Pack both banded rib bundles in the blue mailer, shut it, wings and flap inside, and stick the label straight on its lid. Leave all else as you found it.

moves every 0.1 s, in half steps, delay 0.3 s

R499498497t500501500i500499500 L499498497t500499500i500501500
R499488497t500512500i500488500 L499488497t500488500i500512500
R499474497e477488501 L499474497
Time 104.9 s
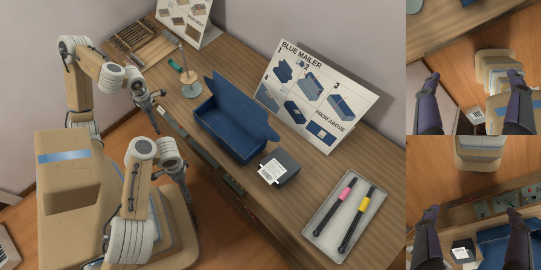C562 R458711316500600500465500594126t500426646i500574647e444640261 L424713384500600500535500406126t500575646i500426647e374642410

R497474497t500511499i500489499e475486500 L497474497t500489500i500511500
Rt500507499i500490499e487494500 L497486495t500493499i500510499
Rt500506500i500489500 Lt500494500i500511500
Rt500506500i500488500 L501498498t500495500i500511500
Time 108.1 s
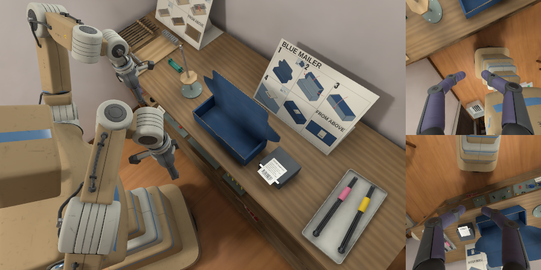C562 R458672316501600500465500594030t500476646i500523647e438609264 L423675384501600500535500406030t500524646i500477647e373609406

R497456497e496460505 L499456497e505458497
R497456495e496462505 L499456497e506458495
R499462496e498464506 L499460496e505460497
R499470497499500502500e506466502 L499468496e506464502
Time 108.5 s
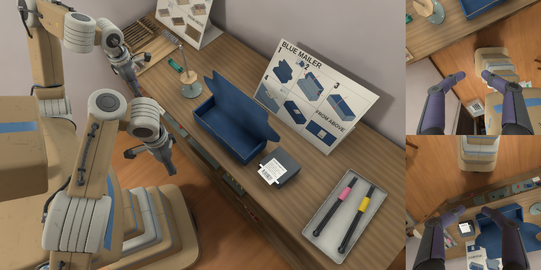C562 R458664316501600500466500594030t500476646i500523647e437600264 L424666384501600500535500406030t500524646i500477647e373600405

R499482497e510476501 L499480497e507474504
L499490497499500502500
L497496497
hold
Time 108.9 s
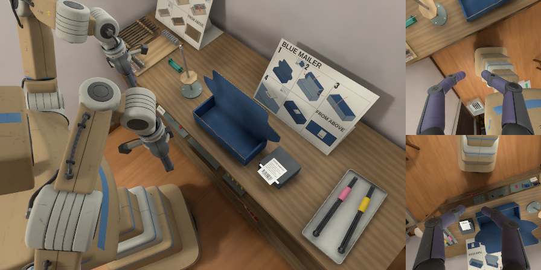C562 R458658316500600500465500594030t500476646i500523647e437594264 L424660384501600500535500406030t500524646i500477647e373593405

hold
hold
B501500501
B505498506
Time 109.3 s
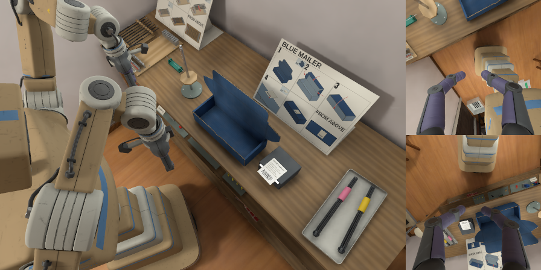C562 R458658316500600500465500594030t500476646i500523647e438593264 L424660384500600500535500406030t500524646i500477647e374592406

B513495516
B521492527
B529490536
B535488543
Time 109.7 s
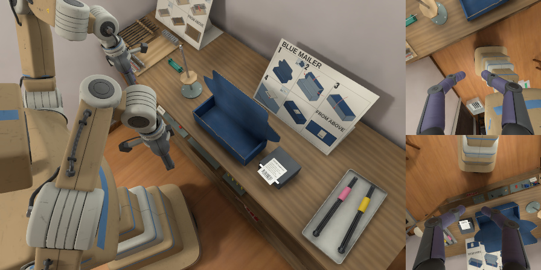C562 R459657318500600500463500593030t500476646i500523647e441593266 L424660385500600500537500407030t500524646i500477647e374592406

B540487549
B543486552
B544486553
B542486551
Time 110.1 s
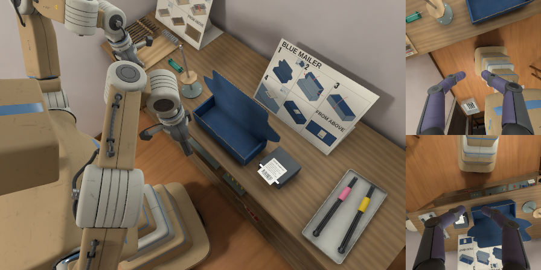C562 R470658327500600500454500589030t500476646i500523647e454593272 L428660390500600500546500411030t500524646i500477647e375592405

B538487546
B533488540
B526491532
B518494522
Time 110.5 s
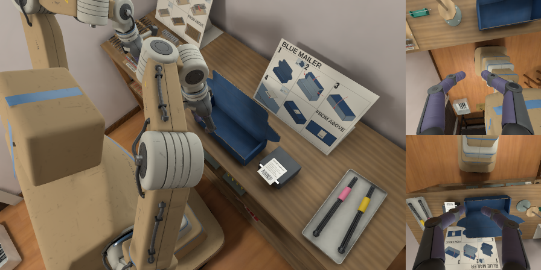C562 R483658343500600499441500581030t500476646i500523647e475593286 L431660399500600499559500419030t500524646i500477647e377592406

B509497511
hold
hold
hold
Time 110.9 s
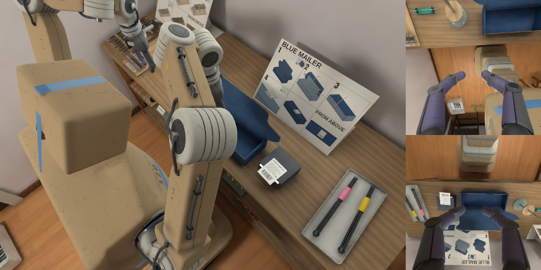C562 R489657352500600499434500575030t500476646i500523647e489592296 L433660404500600499566500425030t500524646i500477647e378592406

hold
hold
hold
hold
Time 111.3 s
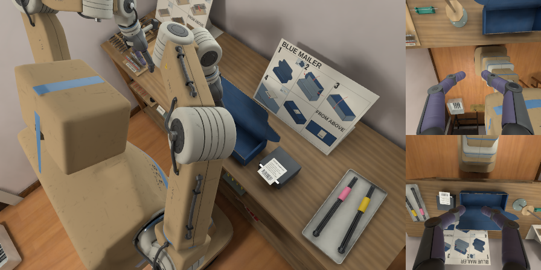C562 R489657352500600500434500575030t500476646i500523647e489592297 L432660403500600499566500425030t500524646i500477647e378592406

R534520479503498497500e546498475 L505508504501486498500e503502503
R568542463509498492500e580496446 L513520511501470498500e505504504
R584554453511498493500e584498432 L519526512501464496500e505504504
R582552453509498492500e571504441 L517524512501464496500e503506505
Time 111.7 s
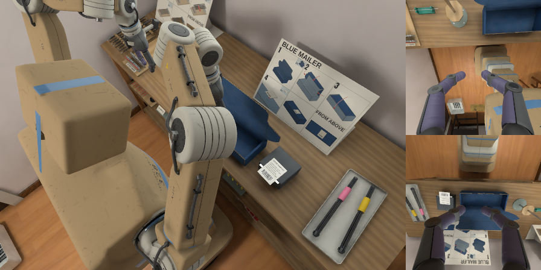C562 R491659351501600500434501575030t500476646i500523647e492592295 L433661404500600499569499427030t500524646i500477647e378592406

R578550453509498490500e567514448 L512522514499464496500e505510512
R577550455509498490500e566522452 L512524516499466496500e507514517
R579550456509498490500e565530453 L514524515502466494500
R582552454509498490500 L515524513502464494500
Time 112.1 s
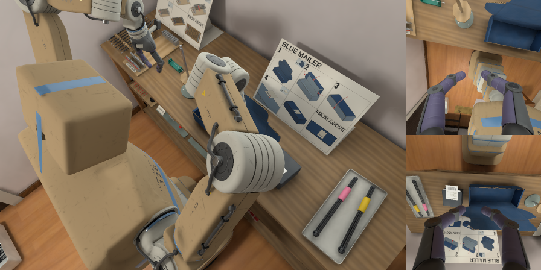C562 R507669342506600506433500574030t500476646i500523647e505592284 L436666407502600500584498445030t500524646i500477647e379593407

R582552454509498490500 L517524514501464496500
R579550456509498492500 L515524513501466496500
R582552454507498490500 L514524515501466496500
R581552456507498490500 L514524515499464496500
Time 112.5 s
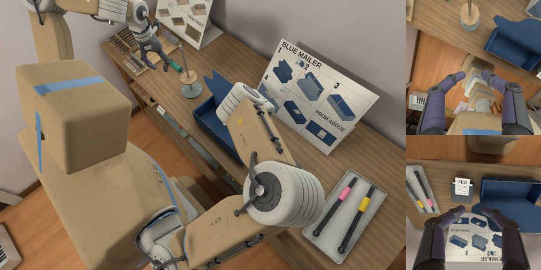C562 R524681334513598513432499573030t500476646i500523647e519598272 L440672410505600501595495468030t500524646i500477647e380596410

R580552458509498490500 L514524515499464496500
R578550458509498490500 L512524514501466496500
R581550456510496488500e539570443 L514524515502466494500
R581550456509498490500e535578442 L514524515502466494500
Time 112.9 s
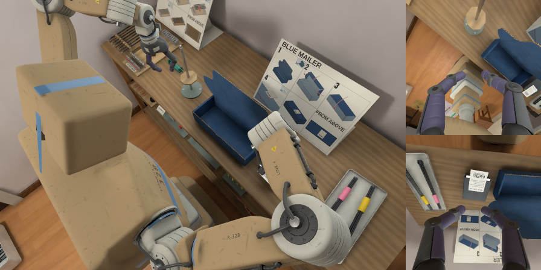C562 R541693324518597519430499572030t500476646i500523647e529607261 L443678414507600502600493494030t500524646i500477647e383599413

R582552454509498490500e526574443 L514524515501464496500
R578550458509498490500e518568445 L514522515501464496500
R580550458508498488500e512566449 L512524514501466496500
R581552456508498488500e506558456 L512526514499466496500
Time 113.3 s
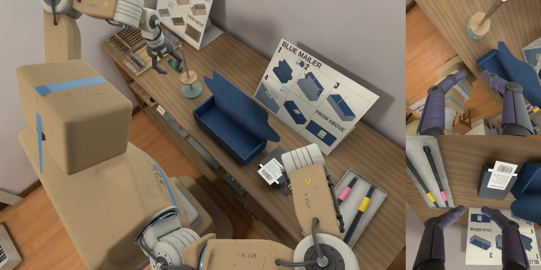C562 R561706314524593527429498570030t500476646i500523647e537624244 L447684418509599505597490523030t500524646i500477647e386604417

R578550460509498490500e502554461 L514524515499466496500
R578550460509498490500e500552466 L512524516501464496500
R577546462509498490500 L512522516501466496500
R570542464509498490500 L510522514501470496500
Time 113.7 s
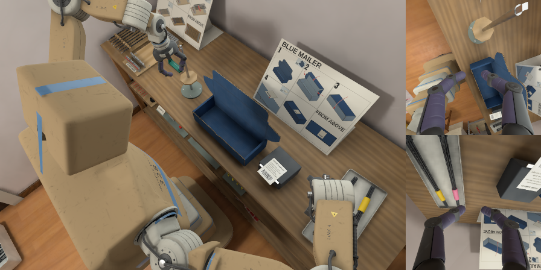C562 R576716306529590531428500569030t500476646i500523647e538634236 L450689421510599507589488544030t500524646i500477647e389607418

R545526477 L506514508501480496500
R518508491504500495500 L501504504501492498500
hold
hold
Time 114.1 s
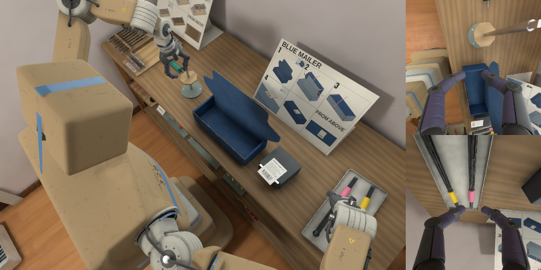C562 R592727298534587537427500568030t500476646i500523647e538643231 L454694424511599510576486564030t500524646i500477647e393610420

hold
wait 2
R497496501
L496498501
hold
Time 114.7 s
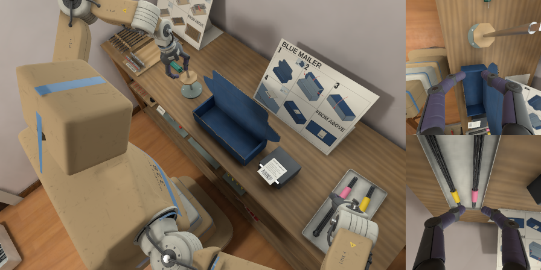C562 R593727297535586538427500568030t500476646i500523647e538644230 L454695425511599510575485565030t500524646i500477647e393611420

L496498501
L496498501
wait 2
R499526504
R501558509
R501570511
R501564511
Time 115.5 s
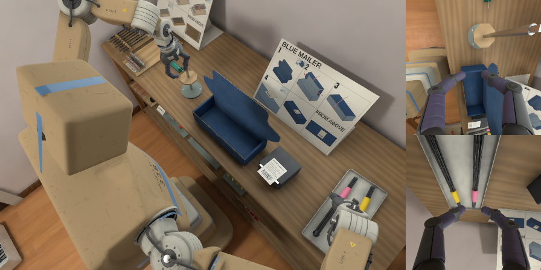C562 R593727297535586538427500568030t500476646i500523647e538644230 L454695425511599510575485565030t500524646i500477647e393611420

R498556506
R497548501
R498538499
R499532496500502500500
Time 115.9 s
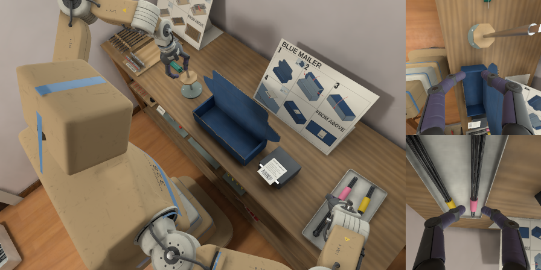C562 R594742300535586538427500568030t500476646i500523647e540652237 L454695425511599510575485565030t500524646i500477647e393611420

R503526490
R507520490
R507510492
Re501498511
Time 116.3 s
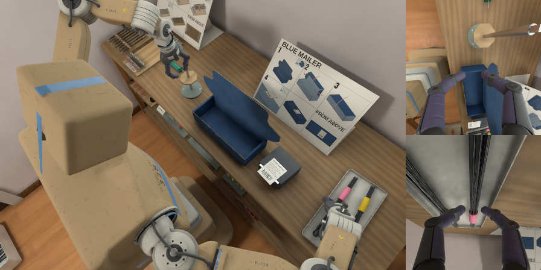C562 R595751299535586537427500568030t500476646i500523647e540657239 L454695425511599510575485565030t500524646i500477647e393611420

hold
R496500499500500500500t500505500i500495500
hold
hold
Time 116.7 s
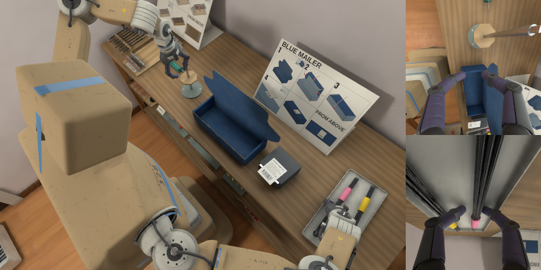C562 R596753298535586538427500568029t500478646i500524647e540657240 L453695425511599510575485565030t500524646i500477647e393611420

Rt500505500i500495500
R496500499t500505500i500495500
Rt500505500i500495500
Rt500505500i500495500
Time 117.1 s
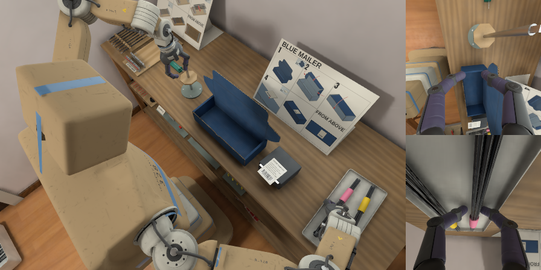C562 R596753298536585538427500568022t500482646i500520647e540657240 L453695425511599510575485565030t500524646i500477647e393611420

Rt500501500i500498500
R496502499t500508497i500487495
Rt500516492i500476488
Rt500521489i500469483
hold
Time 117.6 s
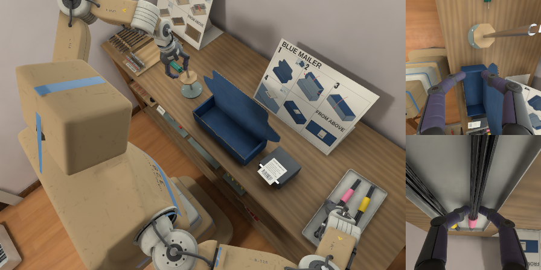C562 R596753298536585538427500568014t500486646i500516647e540657240 L453695425511599510575485565030t500524646i500477647e393611420

Rt500520490
Rt500520490
hold
R494496500
R492474499e499496489
R487446496500498500500
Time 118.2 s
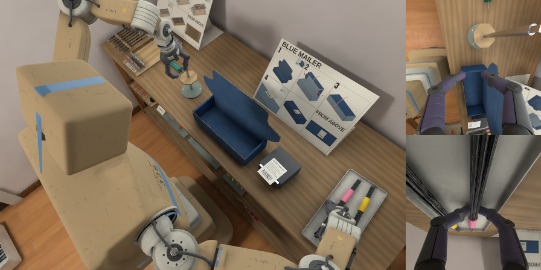C562 R596753298536585538427500569011t500487645i500515646e540657240 L453695425511599510575485565030t500524646i500477647e393611420

R465428485501492498500t500518491i500473486
R441422479499486496500t500520490i500470484
R429424480499482496500
R426430483500480494500
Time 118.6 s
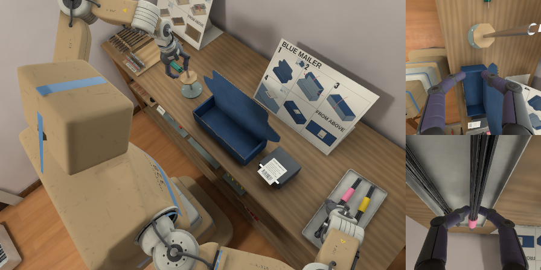C562 R593744297535585539426501567011t500487645i500515646e539653233 L454695425511599510575485565030t500524646i500477647e393611420

R420444494501474492500
R413456504501468492500
R406472519499460489500
R402484530500454487500
